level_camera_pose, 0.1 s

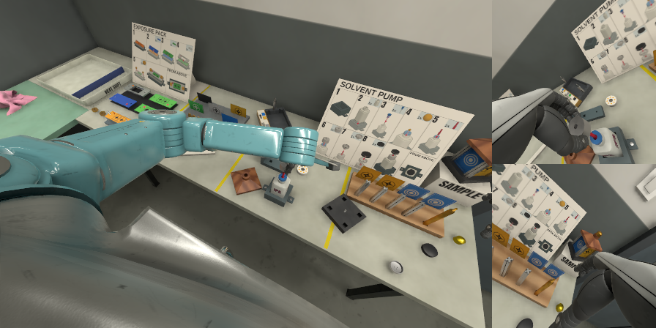R 603 475 187, 0 100 0, 63 0 78, 96, tips 15 -12 123, 21 106 124, 4 106 125. L 123 485 353, 0 100 0, -7 0 -100, 30, tips 16 -23 124, 24 -68 125, 6 -68 125. Base. Camera 678, 0 81 59, 100 0 0
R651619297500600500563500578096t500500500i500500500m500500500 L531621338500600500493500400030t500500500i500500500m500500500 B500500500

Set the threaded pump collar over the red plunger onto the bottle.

L531628338500600500492500400015t501486497i499508498m500506498
